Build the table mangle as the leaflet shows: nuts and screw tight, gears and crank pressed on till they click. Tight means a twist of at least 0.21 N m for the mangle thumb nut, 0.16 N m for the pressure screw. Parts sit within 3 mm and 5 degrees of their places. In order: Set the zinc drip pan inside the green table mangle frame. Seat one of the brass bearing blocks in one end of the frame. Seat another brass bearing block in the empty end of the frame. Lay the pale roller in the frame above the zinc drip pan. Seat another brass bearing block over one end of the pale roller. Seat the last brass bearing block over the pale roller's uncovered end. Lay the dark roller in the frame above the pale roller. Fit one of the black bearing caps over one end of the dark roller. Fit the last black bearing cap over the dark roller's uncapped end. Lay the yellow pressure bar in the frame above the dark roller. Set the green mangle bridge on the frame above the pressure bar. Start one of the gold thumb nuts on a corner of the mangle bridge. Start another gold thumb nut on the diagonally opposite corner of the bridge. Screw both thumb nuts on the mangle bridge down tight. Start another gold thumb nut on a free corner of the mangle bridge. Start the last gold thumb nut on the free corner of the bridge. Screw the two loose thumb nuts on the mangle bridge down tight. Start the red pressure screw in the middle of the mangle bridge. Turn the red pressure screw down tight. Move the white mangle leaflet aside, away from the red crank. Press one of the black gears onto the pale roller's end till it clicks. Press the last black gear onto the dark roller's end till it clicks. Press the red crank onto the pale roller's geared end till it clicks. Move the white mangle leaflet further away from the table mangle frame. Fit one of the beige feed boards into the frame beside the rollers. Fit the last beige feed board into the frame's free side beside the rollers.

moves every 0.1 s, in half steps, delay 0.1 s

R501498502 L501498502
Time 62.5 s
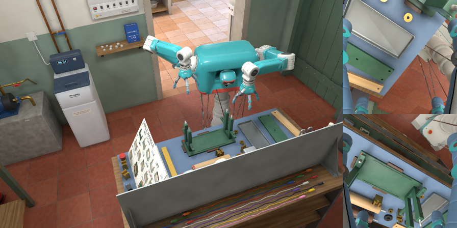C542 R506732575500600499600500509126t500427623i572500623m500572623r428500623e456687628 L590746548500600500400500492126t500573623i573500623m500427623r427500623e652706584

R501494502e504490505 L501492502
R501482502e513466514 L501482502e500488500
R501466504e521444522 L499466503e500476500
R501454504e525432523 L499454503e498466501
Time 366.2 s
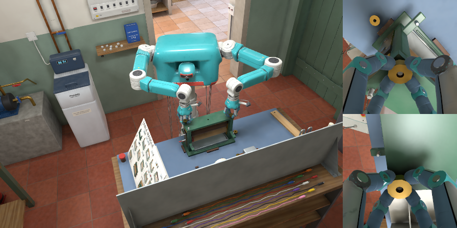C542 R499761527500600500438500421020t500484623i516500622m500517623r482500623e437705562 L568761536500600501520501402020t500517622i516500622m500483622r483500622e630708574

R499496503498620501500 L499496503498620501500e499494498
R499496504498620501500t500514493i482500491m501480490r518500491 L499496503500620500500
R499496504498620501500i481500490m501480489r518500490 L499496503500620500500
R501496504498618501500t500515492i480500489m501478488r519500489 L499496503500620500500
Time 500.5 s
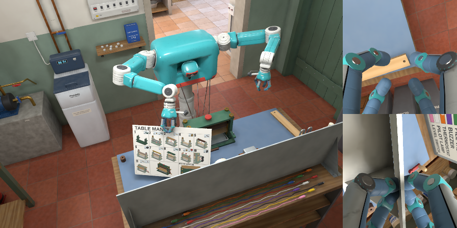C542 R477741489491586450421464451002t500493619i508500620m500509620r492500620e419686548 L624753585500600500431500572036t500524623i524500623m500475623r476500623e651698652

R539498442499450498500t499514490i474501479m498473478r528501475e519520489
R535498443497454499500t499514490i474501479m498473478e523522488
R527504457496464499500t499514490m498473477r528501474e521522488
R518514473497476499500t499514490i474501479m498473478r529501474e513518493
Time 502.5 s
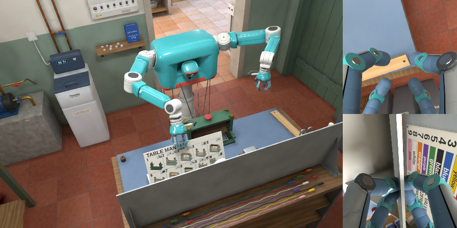C542 R491748467512585448446462425002t500493619i508500620m500509620r492500620e432696543 L624753585500600500431500572036t500524623i524500623m500475623r476500623e651698652

R501498502t499513490i475501479m497473477r529501473
R501502502t499513490i475501479m497473476r529501472
R499504503t499513490i475501479m496473476r529501472
R499504503t499513491i475501480m496473477r529501473
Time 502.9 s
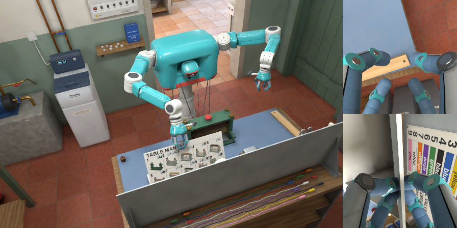C542 R491749467512585448446462425002t500493619i508500620m500509620r492500620e433696543 L624753585500600500431500572036t500524623i524500623m500475623r476500623e651698652

R499506503t499513491i475501480m496473477r529501473
R499506504t499513491i475501480m496473477r529501473
R501506504t499513491i475501480m496473477r529501473
R499494503t499513491i475501480m496473476r529501472
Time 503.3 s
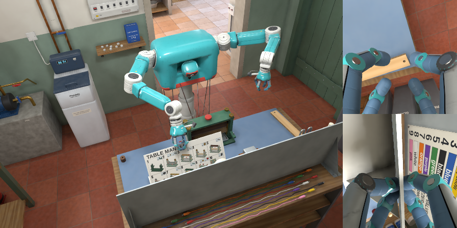C542 R491751467512585448446462425002t500493619i508500620m500509620r492500620e432697543 L624753585500600500431500572036t500524623i524500623m500475623r476500623e651698652

Rt499513491i475501480m496473476r529501472
R500492500t499513491i476501480m496473476r529501472
Rt499513491i476501480m496473476r529501472
Rt499513491i476501480m496473476r529501472
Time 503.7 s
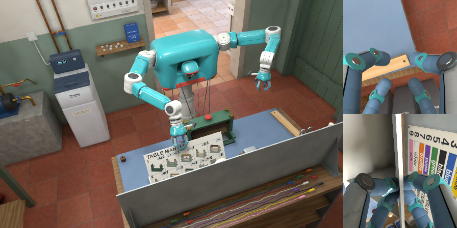C542 R491751467512585448446462425002t500493619i508500620m500509620r492500620e432697543 L624753585500600500431500572036t500524623i524500623m500475623r476500623e651698652

Rt499513491i476501480m496473476r529501472
R499498503t499511493i479501484m496476481r526501477
Rt500505497i490501494m498489493r512501492
Rt500499500i501500500m500501500r499500500
Rt500498500i502500500m500502500r498500500
Rt500497500i503500500m500503500r497500500
Rt500496500i503500500m500504500r496500500
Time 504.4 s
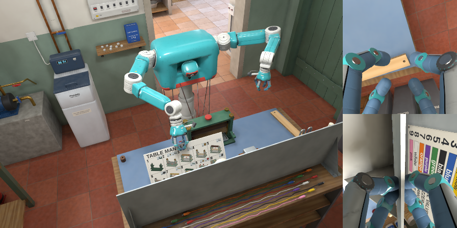C542 R491751467512585448446462425005t500491620i510500620m500510620r491500620e432697543 L624753585500600500431500572036t500524623i524500623m500475623r476500623e651698652

Rt500486502i513500502m500513502r486500502
Rt500477503i521500502m500518503r476500502
Rt500482502i518500502m500516502r474500501
Rt500490501m500511501r478500500
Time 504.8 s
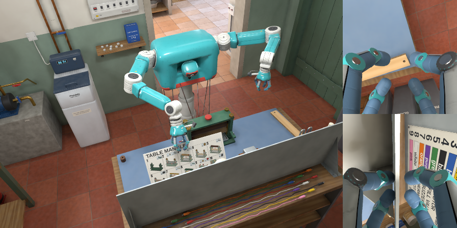C542 R491751467512585448446462425028t500479621i520500622m500520622r480500622e432697543 L624753585500600500431500572036t500524623i524500623m500475623r476500623e651698652

Rt500497501i505500501r485500500
Rr500500501
Rr507500501
hold
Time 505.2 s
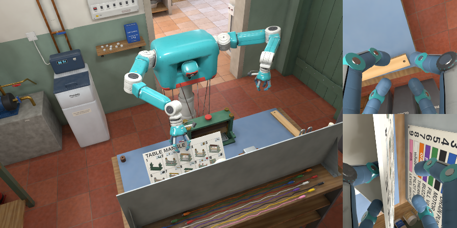C542 R491751467512585448446462425049t500468623i531500623m500531623r459500622e432697543 L624753585500600500431500572036t500524623i524500623m500475623r476500623e651698652

Rr506500500
hold
hold
R496474514
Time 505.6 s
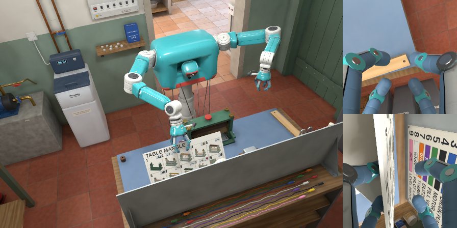C542 R491751467512585448446462425049t500468623i532500623m500531623r467500623e432697543 L624753585500600500431500572036t500524623i524500623m500475623r476500623e651698652

R493450528
R490420537
R484410546504504499500i496500500m500497500r504500500
R466440561516516497500i495500500m500496500r505500500
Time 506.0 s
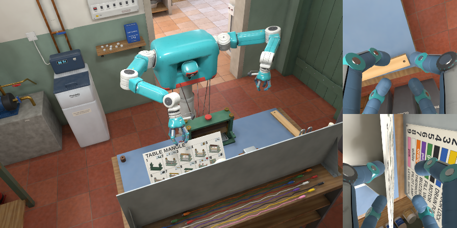C542 R490739473513585448446462425049t500468623i532500623m500531623r468500623e428691545 L624753585500600500431500572036t500524623i524500623m500475623r476500623e651698652

R445482579529528492500i495500500
R432512585535538492500t500501500i499500500m500499500r502500500
R429524588538542493500t500512496i485500494m500486495r514500495
R432528590539542495500t500503500i499500500m500498500r502500500
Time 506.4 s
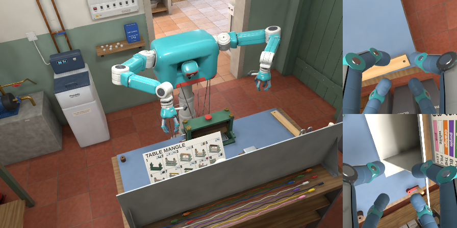C542 R478736490508593465428481433045t500469623i527500623m500528623r472500623e417686549 L624753585500600500431500572036t500524623i524500623m500475623r476500623e651698652

R432528590535542498500t500503500i500500501m500501500e446496527
R432528585534542501500t500508498i489500496m500489496r512500496
R437524579532540501500t500501501i503500501m500503502r498500501
R450520564527532503500t500505498i492500497m500492498r508500497
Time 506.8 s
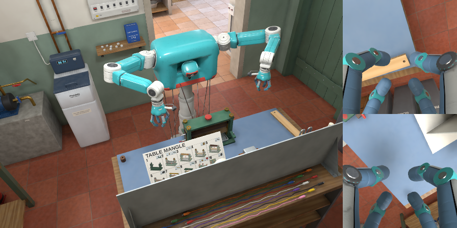C542 R463743509502599489410497456029t500477621i519500621m500520620r481500621e405686555 L624753585500600500431500572036t500524623i524500623m500475623r476500623e651698652

R465514546518522504500t500496502i508500503m500507503r492500503
R483506525510512503500
hold
R499498503500500500500
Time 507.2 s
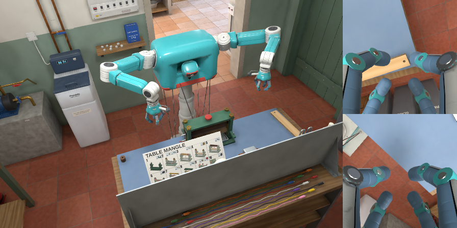C542 R457746517500600500405500469033t500476623i522500622m500522622r478500622e399686558 L624753585500600500431500572036t500524623i524500623m500475623r476500623e651698652

hold
hold
B500500504
B500500512
B499500522
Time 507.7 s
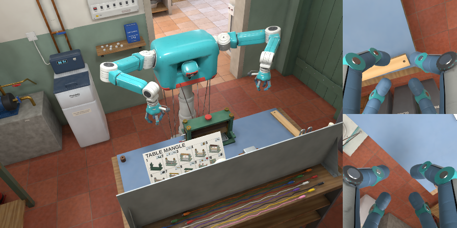C542 R457746518500600500405500469037t500475623i525500623m500525623r475500623e399686558 L624753585500600500431500572036t500524623i524500623m500475623r476500623e651698652

R501496502 B499501532
R501496504 L500496506 B499502539
B498503546
B498504554
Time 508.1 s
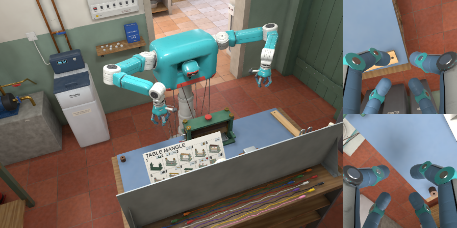C542 R468746514500600500408500461037t500475623i525500623m500525623r475500623e406686549 L628752596500600500425500566036t500524623i524500623m500475623r476500623e650698665

R502498499 B498505562
L501498502 B498507566
B498509571
L501498502 B498511577
